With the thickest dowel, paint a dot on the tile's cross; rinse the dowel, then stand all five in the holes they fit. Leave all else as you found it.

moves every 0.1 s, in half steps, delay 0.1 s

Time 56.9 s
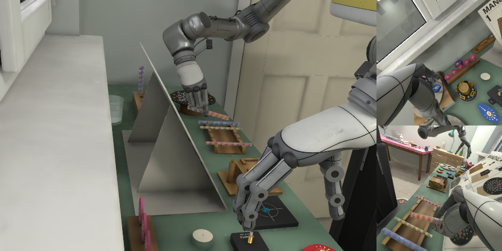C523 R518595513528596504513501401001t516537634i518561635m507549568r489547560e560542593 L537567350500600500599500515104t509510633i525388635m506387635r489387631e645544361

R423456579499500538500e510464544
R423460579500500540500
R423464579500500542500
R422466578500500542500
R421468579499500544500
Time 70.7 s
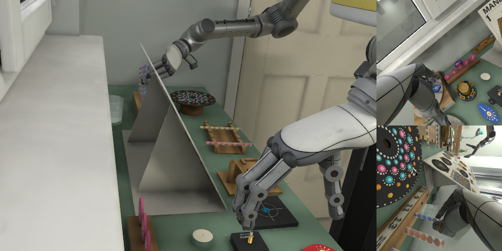C523 R473589550417555489514500401000t517539634i518561635m507549568r489547560e589538609 L537567350500600500599500515104t509510633i525388635m506387635r489387631e645544361

R500524500t499512496
R501524499t499509497i501492497
R503518500t500503499i501497499
R503512500t500499500i500501500
hold
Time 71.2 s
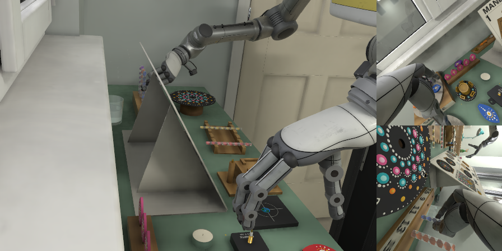C523 R473594550417555489514500401001t517538634i517561635m507549568r489547560e589540608 L537567350500600500599500515104t509510633i525388635m506387635r489387631e645544361

Rt500499500
Ri500501500
Rt500497500i500503500
hold
R504498501i499503500m500500502r500499502
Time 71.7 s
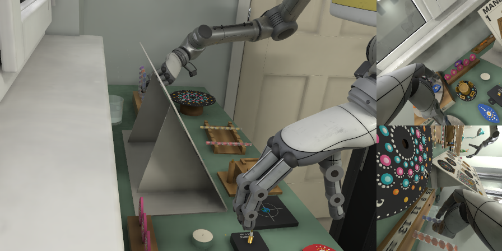C523 R473595550417555489514500401005t516535634i518564635m507549568r489547560e589540607 L537567350500600500599500515104t509510633i525388635m506387635r489387631e645544361

R516496501m500499505r500498505
R525494503500500494500m500497506r500499506
R528496503501500484500i500501500m500500505r500499506
R530498496503500472500m499501505r500499505
R540500480504500459500m499501504r500499504e486490506
